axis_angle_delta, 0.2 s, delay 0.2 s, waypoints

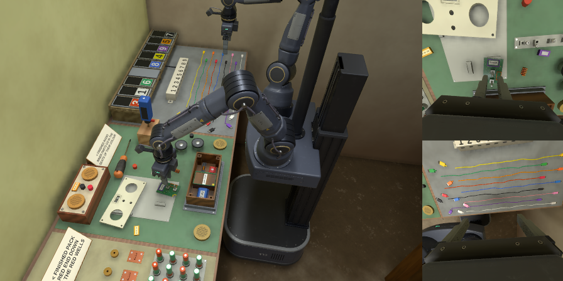R 323 -307 1093, 0 0 -100, 0 -100 0, 110. L 450 360 901, 0 0 -100, -14 -99 0, 22. Base. Camera 177 1069 1890, 10 -68 -72, -99 -17 2

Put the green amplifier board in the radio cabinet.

right position: 0.0 0.0 0.0
left position: 0.0 -0.1 -4.1; rotation: 0.04 0.10 -0.99 0.4; gripper: 2.8
base: 0.0 0.0 0.0
